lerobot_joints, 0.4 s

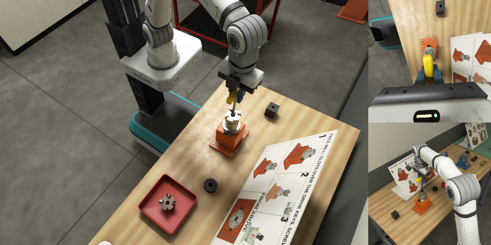R joints 22 19 84 0 77 71, 557 -197 278, -1 1 -100, 100 -5 -1, 17. Torso joints 416. Base. Camera 743 -632 864, -37 39 -84, 80 60 -8
{"j1.pos": 21.7, "j2.pos": 19.4, "j3.pos": 84.1, "j4.pos": 0.1, "j5.pos": 77.2, "j6.pos": 71.0, "grip.pos": 16, "t1.pos": 415.8, "forward.pos": 0.0, "left.pos": 0.0, "turn_left.pos": 0.0}

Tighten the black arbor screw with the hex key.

{"j1.pos": 21.9, "j2.pos": 19.1, "j3.pos": 83.1, "j4.pos": 0.4, "j5.pos": 77.9, "j6.pos": 71.9, "grip.pos": 0, "t1.pos": 415.8, "forward.pos": 0.0, "left.pos": -0.1, "turn_left.pos": 0.0}
